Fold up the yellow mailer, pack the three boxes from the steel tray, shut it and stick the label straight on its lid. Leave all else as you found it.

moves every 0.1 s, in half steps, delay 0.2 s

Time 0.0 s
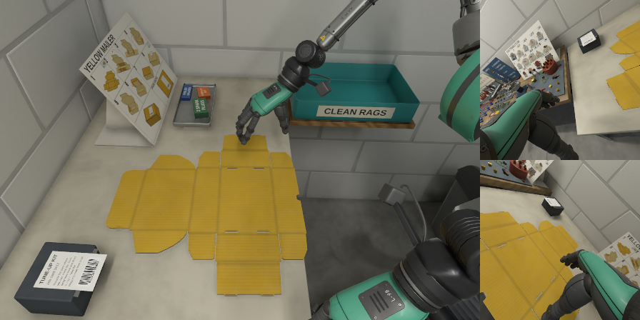C544 R521632405501600499405500468096t515488623i521606624m504606625r487607622l472604602e599523421 L538622286499600500595501532096t515512623i521394624m504394625r487393622l472396602e610634258

hold
B500497497
B498491488
B496481475
B493471462
B492463452
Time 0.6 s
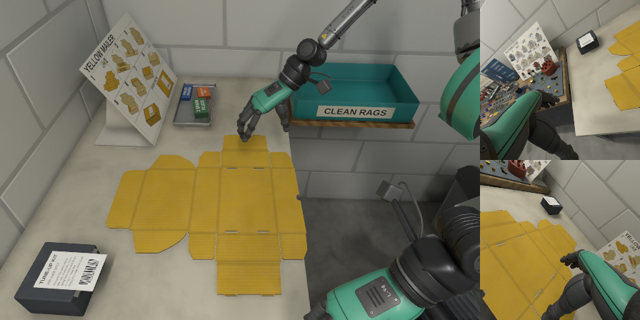C544 R523632411501600500404501471096t515488623i521606624m504606625r487607622l472604602e602523425 L537623291499600500596500530096t515512623i521394624m504394625r487393622l472396602e608634262

B490457445
B489454441
B488453439
B489455440
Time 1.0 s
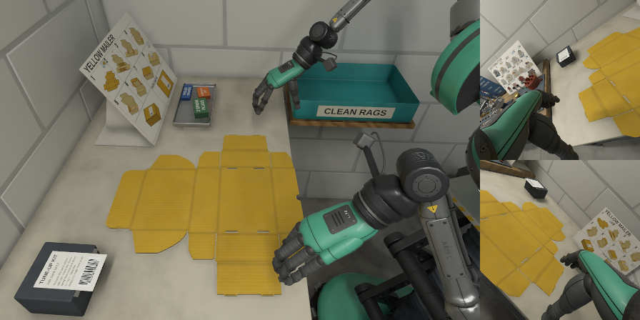C544 R538632450501600499401501487096t515488623i521606624m504606625r487607622l472604602e617523447 L532623329500600500599501513096t515512623i521394624m504394625r487393622l472396602e599634284

B490459445
B492464453
B494472463
B496481475
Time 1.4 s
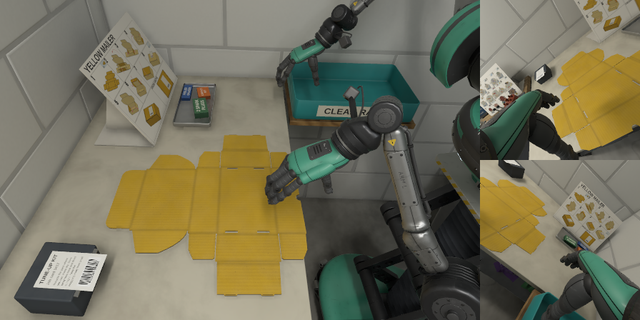C544 R556632477500600499400500500096t515488623i521606624m504606625r487607622l472604602e636523466 L534622359499600499600501500096t515512623i521394624m504394625r487393622l472396602e593634308

B498491488
hold
hold
L498500496
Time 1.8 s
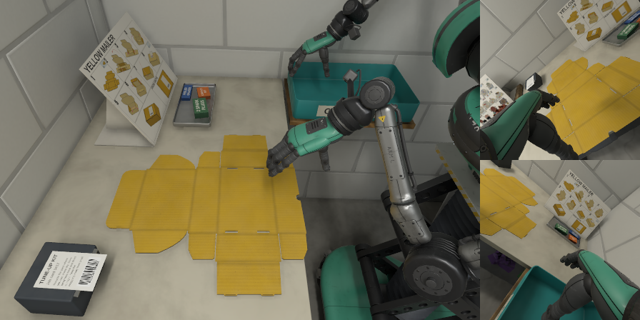C544 R563632486500600499400500505096t515488623i521606624m504606625r487607622l472604602e642523471 L535622369499600500600501495096t515512623i521394624m504394625r487393622l472396602e592634316

hold
hold
hold
hold
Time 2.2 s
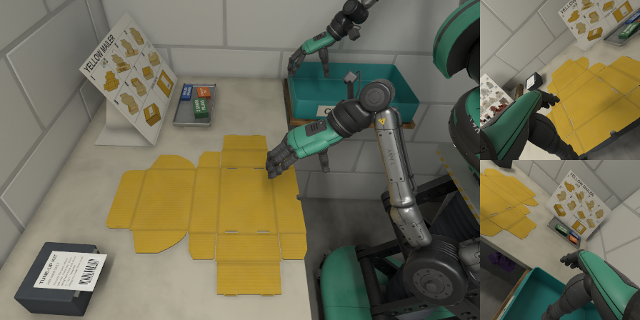C544 R562632486500600499400500505096t515488623i521606624m504606625r487607622l472604602e641523471 L535622368499600500600501495096t515512623i521394624m504394625r487393622l472396602e592634316

hold
E507500
E529500
E562499
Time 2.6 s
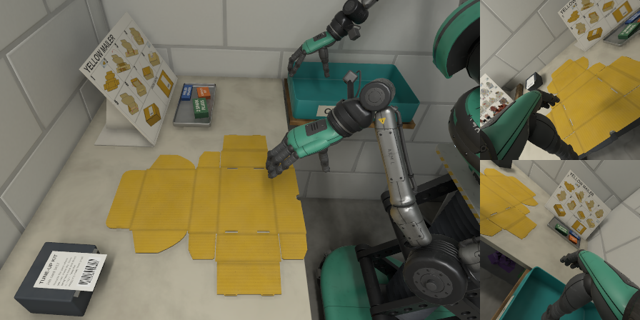C544 R562632485500600499400500505096t515488623i521606624m504606625r487607622l472604602e641523471 L535622368499600500600501495096t515512623i521394624m504394625r487393622l472396602e592634316

E596499
E618498
E623498
E608499
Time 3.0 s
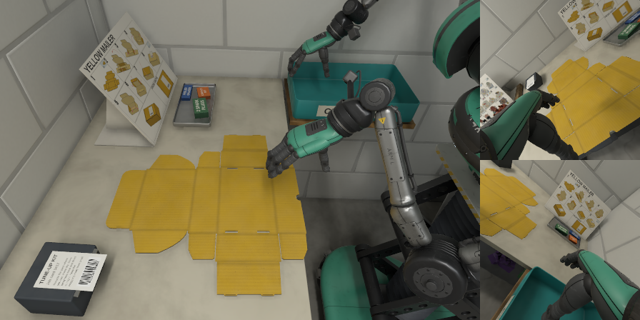C544 R562632485500600499400500505096t515488623i521606624m504606625r487607622l472604602e641523471 L535622368499600500600501495096t515512623i521394624m504394625r487393622l472396602e592634316

E576499
hold
hold
hold
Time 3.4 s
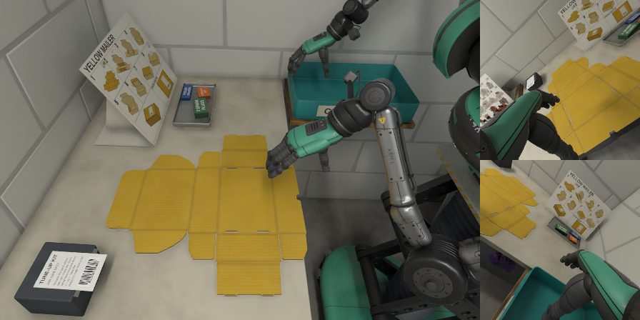C544 R562632486500600499400500505096t515488623i521606624m504606625r487607622l472604602e641523471 L535622368499600500600501495096t515512623i521394624m504394625r487393622l472396602e592634316

hold
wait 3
Rt509505502i500504498m500501500
Rt540530500i501512494m500511498r500505499l500501499
Rt559560485i504528483m500526493r498515494l497504497
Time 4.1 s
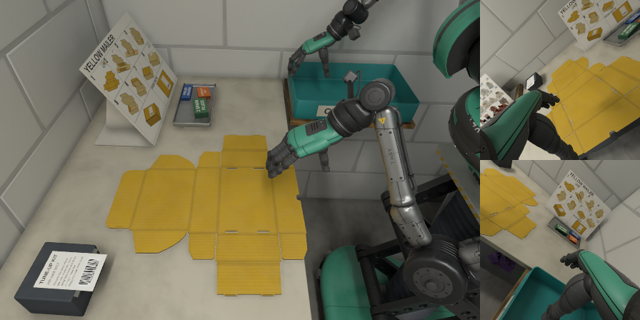C544 R562632485500600499400500505096t517489623i521606624m504606625r487607622l472604602e641523471 L535622368499600500600501495096t515512623i521394624m504394625r487393622l472396602e592634316

Rt549584465i505536474m500535486r497524488l493512491
Rt507588452i505529476m500531483r496526484l489518485
Rt483562464i503514486l491516485
Ri501504495m501511489r498510492l494510488
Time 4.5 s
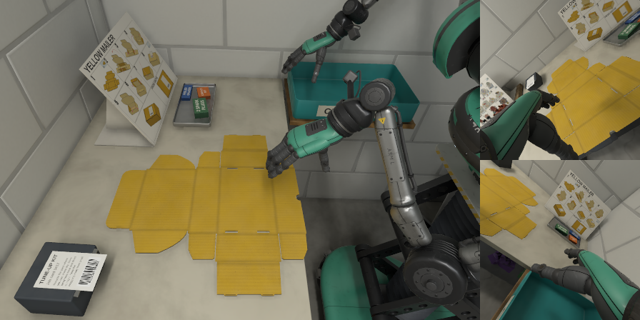C544 R562632485500600499400500505054t579571594i526639603m504642613r485630611l466614596e641523471 L535622368499600500600501495096t515512623i521394624m504394625r487393622l472396602e592634316

Ri500503496m501506494r499509491l498503496
Rt494503499i500503496l499502497
hold
Li501500500r500513502l500503502
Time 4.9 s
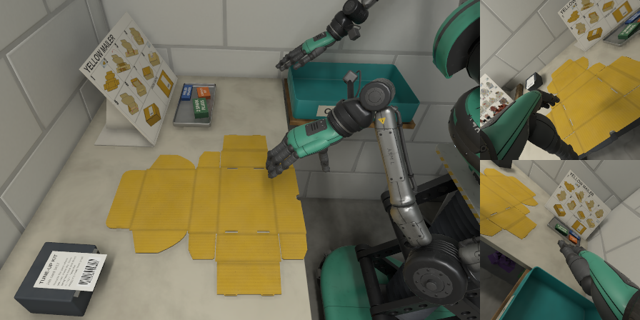C544 R562632486500600499400500505029t557603575i526641601m505653602r483644599l461621588e641523471 L535622368499600500600501495096t515512623i521394624m504394625r487393622l472396602e592634316

Rt500501499 Li502500500m501500500r501546492l502524507
Lm502500500r502561468l506556494
Li502500500r502551450l507561465
Lr501521456l504539454
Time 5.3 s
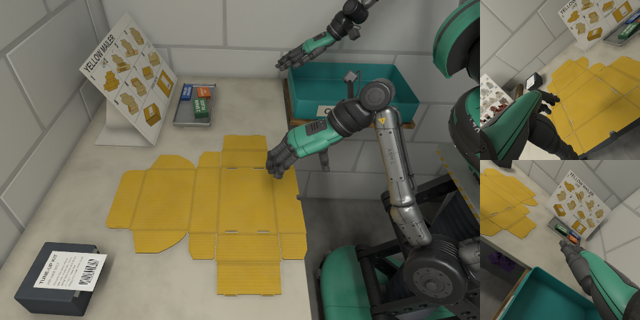C544 R562632485500600499400500505028t556604574i526641601m505653602r483645597l461621588e641523471 L535622368499600500600501495096t515512623i523395624m505394625r488438613l474423609e592634316

Lr501505475l502511464
Ll500500487
Lt500499500i500503501m500501500r501500495l501499494
L511516492502506510500t500494501i500510501m500507500
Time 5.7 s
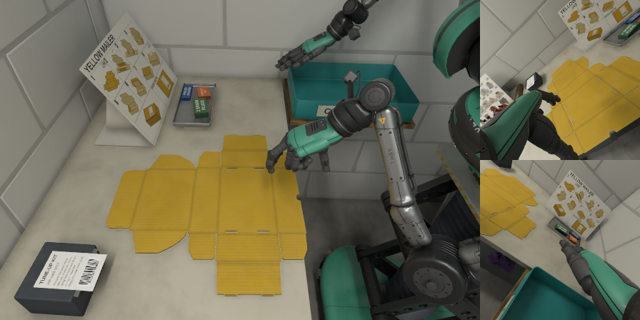C544 R562632485500600499400500505028t556604574i526641601m505653602r483645597l461621588e641523471 L535622368499600500600501495096t515512623i524395624m506394625r490460568l478462562e592634316

L525540483507512523500t500489501i500515501m500512500
L536560477509518535500t500485501i500512500m500512500e581540384
L540562476511520537500t500487500i500510499m500512500e590526366
L540562476505516536500t500488500i500511500m500512500e588510375
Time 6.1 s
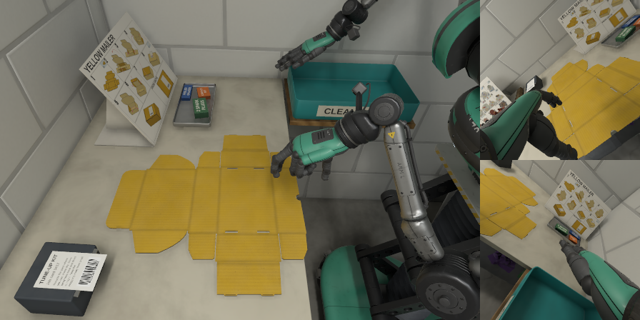C544 R562632486500600499400500505028t556604574i526641601m505653602r483645597l461621588e641523471 L538629366486599503598514489080t515502624i524409626m506405625r490459566l479461560e601639304

L541564478498508533500t500487500i500512500m500512500e584498396
L539566478502508540500t500494500i500506500m500512500e589482389
L538564476514516550500t500496500i500505500m500505500e597458369
L540564474519528545500t500497500i500502500m500504500e585438369
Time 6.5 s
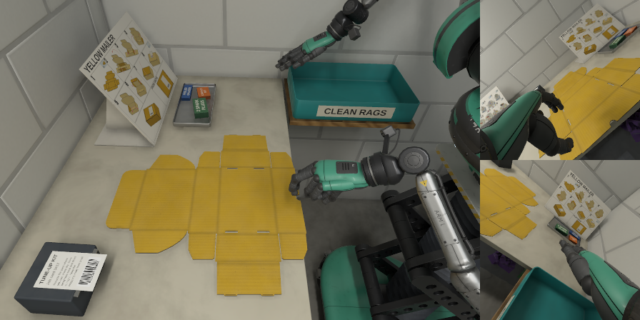C544 R562632486500600499400500505028t556604574i526641601m505653602r483645597l461621588e641523471 L546643361458590509588543480051t515487624i524421625m506421625r490459566l479461560e618639281

L540564474516534531500e558432391
L532568477511530526500t500496500i500502500m500503500e547446430
L526576485510522531500t500501500i500501500m500501500e548470466
L520578496509514527500t500496500i500502500m500502500
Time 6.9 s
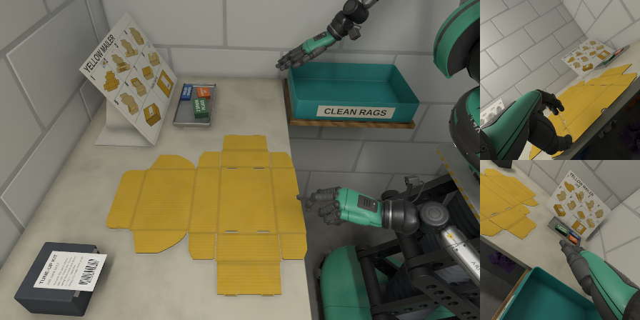C544 R562632485500600499400500505028t556604574i526641601m505653602r483645597l461621588e641523471 L551653357443578526572563470046t515484624i524423625m506423625r490459566l479461560e632628259

L509570506508508521500t500499500i500499500m501499500
L500546510t500499500
L497522507503500506500
hold
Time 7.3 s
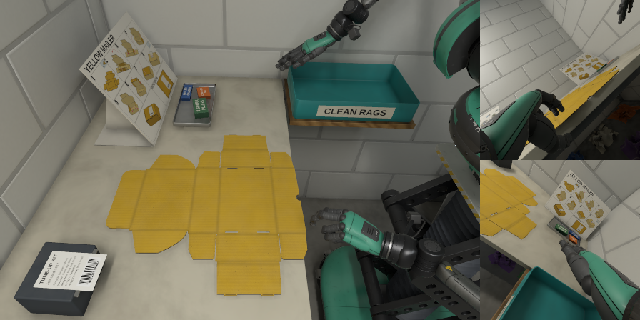C544 R562632485500600499400500505028t556604574i526641601m505653602r483645597l461621588e641523471 L554667358434568534560574469044t515483624i524424625m506423625r490459566l479461560e637628261

L498498500
hold
hold
R496500501500500502500
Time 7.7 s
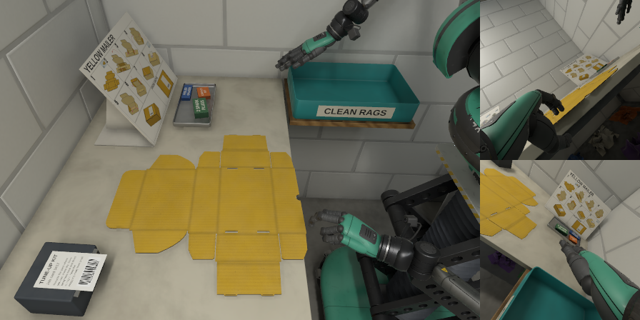C544 R562632485500600499400500505028t556604574i526641601m505653602r483645597l461621588e641523471 L553667358434567534560574470045t515483624i524423625m507423625r490459566l479461560e637629261

R489504498501500504500
R481508498502498508500
R471512496500498512500
R460516493501498516500
R451520491501498518500
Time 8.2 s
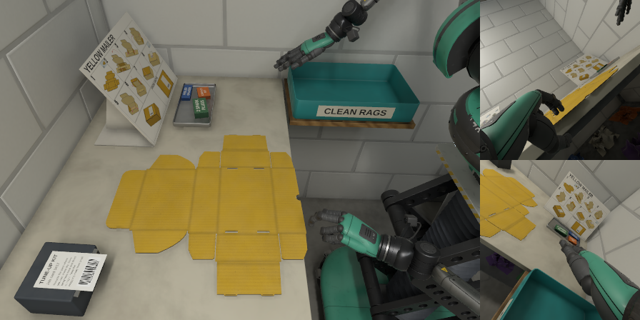C544 R560633485497600500400497504028t556604574i526641601m505653602r483645597l461621588e642527474 L553667358434567534560574470045t515483624i524423625m507423625r490459566l479461560e637629261

R444524486504498520500
R437526482504500520500e498578543
R434532474505500517500e494592544
R430536467505500513500e488602541
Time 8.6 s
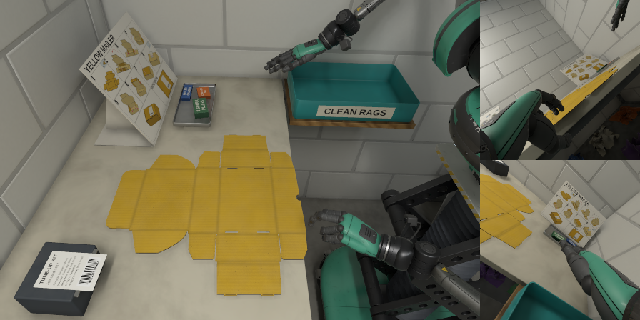C544 R549637483484599501401484502028t556604574i526641601m505653602r483645597l461621588e642539482 L553667358434567534560574470045t515483624i524423625m507423625r490459566l479461560e637629261

R430538456504500511500e480608534
R430540444503498507500e475614527
R431540430504496501500e465616519
R433540415504492497500
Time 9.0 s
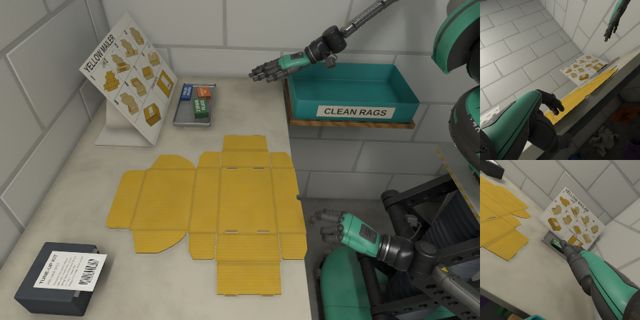C544 R535644476476597503403476502028t556604574i526641601m505653602r483645597l461621588e638560489 L553667358434567534560574470045t515483624i524423625m507423625r490459566l479461560e637629261

R438536402503488493500
R446532390500482490500
R452524379500478488500
R461518371500474488500
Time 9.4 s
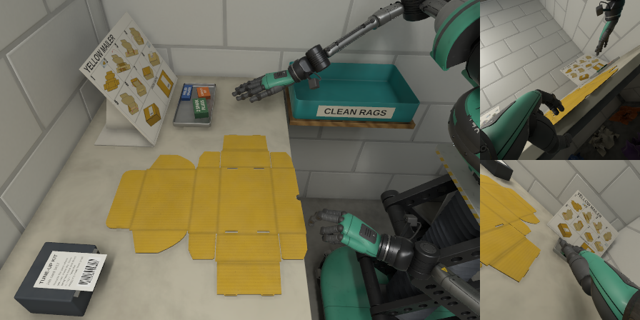C544 R521653456479598503402480494028t556604574i526641601m505653602r483645597l461621588e628582489 L553667358434567534560574470045t515483624i524423625m507423625r490459566l479461560e637629261

R469508370500470488500
R479502372500466488500
R487496378500466488500
R493490389500468490500
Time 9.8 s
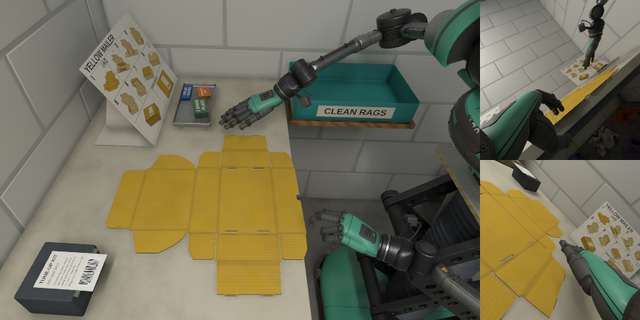C544 R515655433487599500403487477028t556604574i526641601m505653602r483645597l461621588e614598483 L553667358434567534560574470045t515483624i524423625m507423625r490459566l479461560e637629261

R495486403498470492500e454534462
R499486421499474496500e465528466
R502488438499480496500e475522474
R502492459500486498500
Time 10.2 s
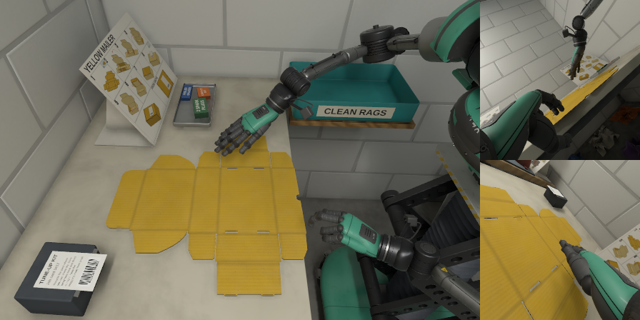C544 R514653412494600498410494457028t556604574i526641601m505653602r483645597l461621588e605605475 L553667358434567534560574470045t515483624i524423625m507423625r490459566l479461560e637629261

R502496479
hold
hold
hold
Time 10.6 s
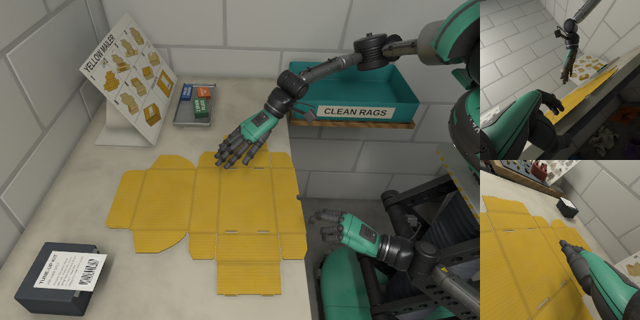C544 R514652405495600498414495449028t556604574i526641601m505653602r483645597l461621588e602607473 L553667358434567534560574470045t515483624i524423625m507423625r490459566l479461560e637629261

hold
R500524498
R501550494
R502568491
R501564494
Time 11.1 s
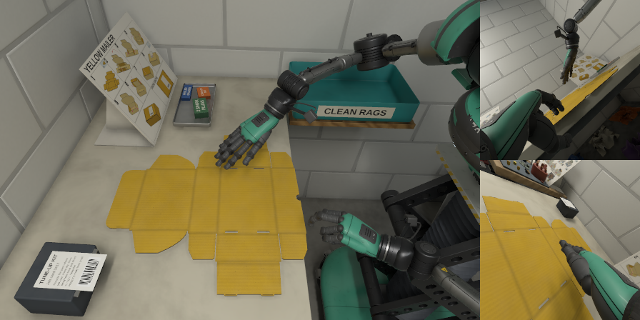C544 R514655404496600498414495449028t556604574i526641601m505653602r483645597l461621588e602608472 L553667358434567534560574470045t515483624i524423625m507423625r490459566l479461560e637629261

R501564496
R503564495
R502556498
R500542498
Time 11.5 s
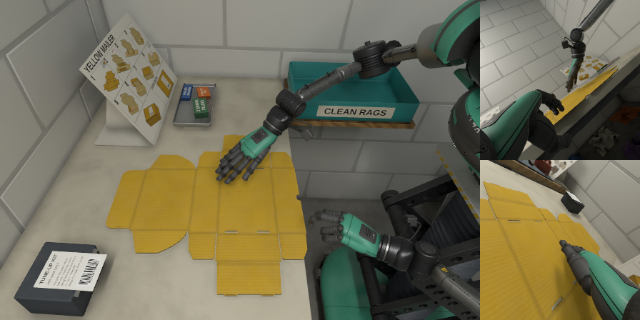C544 R514668403496600497414495449028t556604574i526641601m505653602r483645597l461621588e603613469 L553667358434567534560574470045t515483624i524423625m507423625r490459566l479461560e637629261

R500524500
R502518502m499498502
Ri501501498m500497504
Ri501501498m500496505r500499501
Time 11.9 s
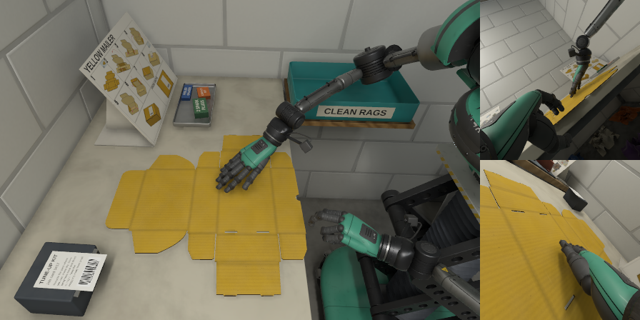C544 R514674402493600496414492450030t556604574i526643598m504656599r482645597l461621588e604615468 L554667358434567534560574470045t515483624i524423625m507423625r490459566l479461560e637629261

Ri501501498
R507510493i501501497
R517510474504502491500i501501497m499495506
R527510458i502501497m500495506
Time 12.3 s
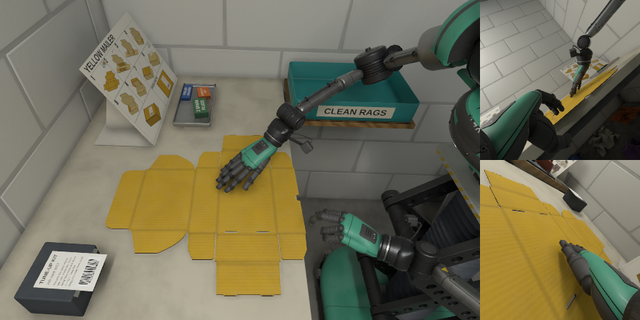C544 R514674403492600496414491450031t556604574i526643597m505656599r483645597l461621588e605615468 L553667358434567534560574470045t515483624i524423625m507423625r490459566l479461560e637629261

R531510449503502493500i502500497m502494507
R531510449503502493500i503501496m504494507
R531510451505502493500i502500497m504493508r500498502
R531508451505502493500i501500499m505492509
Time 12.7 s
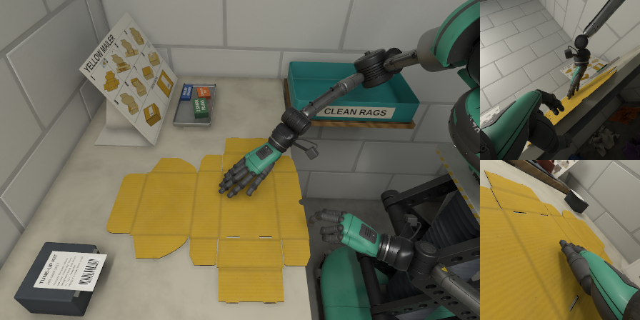C544 R519674394492600496413491452031t556604574i527644595m501657598r482646596l461621588e605618466 L553667358434567534560574470045t515483624i524423625m507423625r490459566l479461560e637629261

R531510451i499499502m506491510r501498503
R530510454503500493500i499498504m506491510
R527510460502500491500m507490510
R521510473i499499503m507490511r501499501
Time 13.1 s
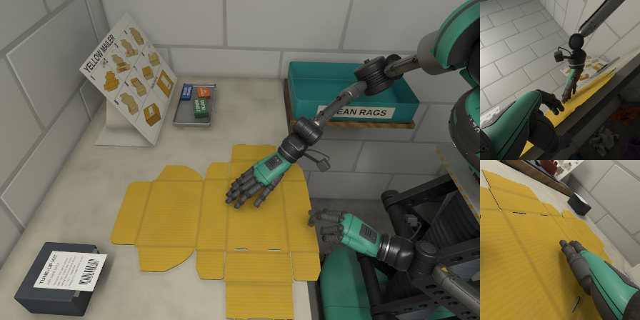C544 R523674386492600496412491454031t556604574i528644594m501656598r482645597l461621588e606622462 L553667358434567534560574470045t515483624i524423625m507423625r490459566l479461560e637629261

R512510488m507490511r501498502
R507512495i499500501m507491510
Ri500500499m507489511
Ri500499501m508489512
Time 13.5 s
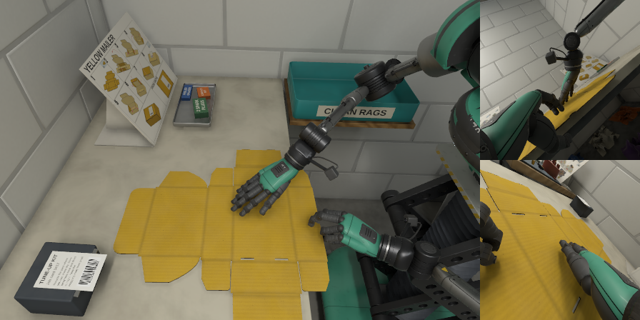C544 R526674382492600496411491455030t556604574i527644597m503655599r482645597l461621588e606624460 L553667358434567534560574470045t515483624i524423625m507423625r490459566l479461560e637629261

R506504499m508488512 L500500498
R499470506503492493500i500499500 L503498495500498500500
R487434517499484496500m507488512e477460529 L504496491500496500500
R466420537494472501500i500501499m503491509r500500499 L497494493
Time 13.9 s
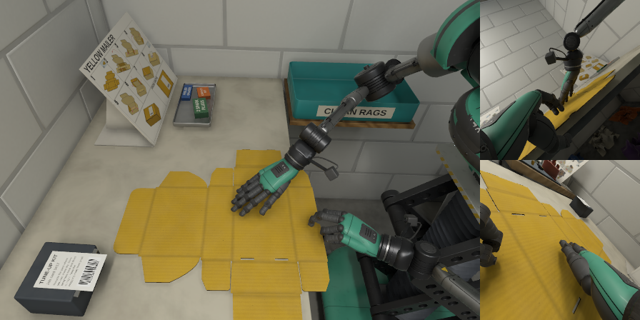C544 R526673382492600496411491455029t556604574i527643597m506654601r483644598l461621588e605623461 L553667358434567534560574470045t515483624i524423625m507423625r490459566l479461560e637629261

R451430552489462506500m496505496r500501498 L485496497
R443444564486456511500m494509492 L480498500
R439448565484456513500 L478500500
R437450565484458513500m497505495 L478500500
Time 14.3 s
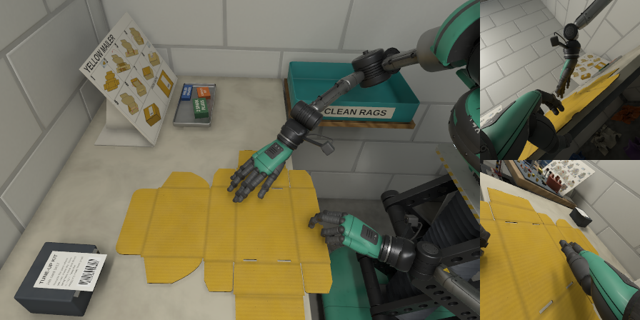C544 R519660389491599490423487438026t556604574i527644596m509647609r483644598l461621588e602612469 L552667357433567533560574471045t515483624i524423625m507423625r490459566l479461560e637629261

R439452565484458511500 L478500500
R441454562484456511500m499501498 L486500501
R442454558482456514500m500502497
R451460550484462513500 L500500500
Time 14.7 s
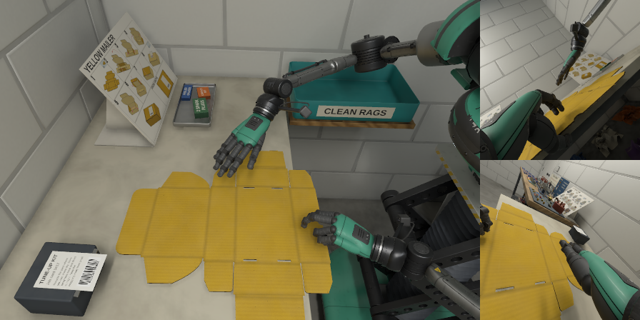C544 R507650402488596477445474421030t556604574i527644597m504654602r483644597l461621588e598607470 L548667357433567533560574471045t515483624i524423625m507423625r490459566l479461560e635630262

R461468540490470510500m500501498
R478482523495484505500
hold
hold
